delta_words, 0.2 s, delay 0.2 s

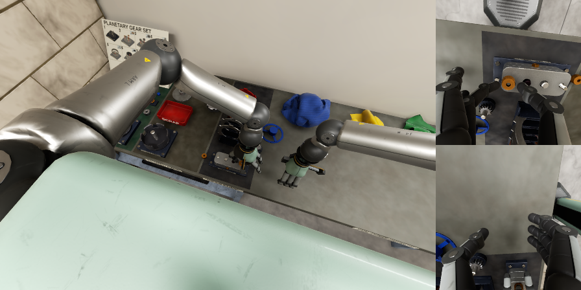R 298 707 234, 0 100 0, -32 0 -95, 70, tips 0 -45 145, 23 43 147, 0 43 147, -23 43 147. L 106 699 284, 1 100 1, -96 0 28, 29, tips 0 25 145, 23 -82 144, 0 -22 146, -23 -80 144. Base. Head 19 62. Camera 1638, 0 88 47, 100 0 0

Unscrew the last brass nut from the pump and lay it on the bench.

R right 0 open 1t500500500i500500500m500500500r500500500 L down 1 cw 53 open 1t500501500i500481487m500499500r500479487 B500500500
